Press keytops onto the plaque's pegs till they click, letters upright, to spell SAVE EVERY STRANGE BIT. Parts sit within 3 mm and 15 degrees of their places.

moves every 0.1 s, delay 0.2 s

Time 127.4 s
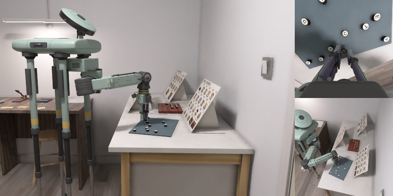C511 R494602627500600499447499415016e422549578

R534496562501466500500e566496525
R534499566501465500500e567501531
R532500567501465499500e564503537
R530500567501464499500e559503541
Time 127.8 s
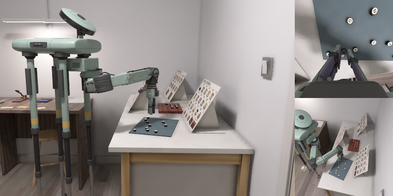C511 R507599651499600500490500400016e449547588

R528500568501464499500e555503546
R526500568501465499500e550500551
R525501570501464499500e546501555
R523501569500465499500e540502557
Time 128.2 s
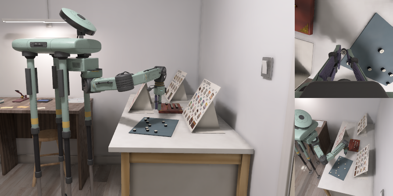C511 R520598679499600500541500409016e474547607

R521501571501464499500e536503561
R519501570501464499500e530502563
R517501569501465499500e524503563
R515504568501466499500e519503564
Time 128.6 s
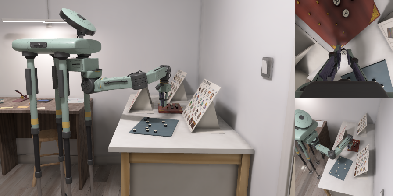C511 R529599708499600500581501441016e489548633

R513506562501470499500
R509506548501476499500
R506506535500483499500
R505505520500490499500
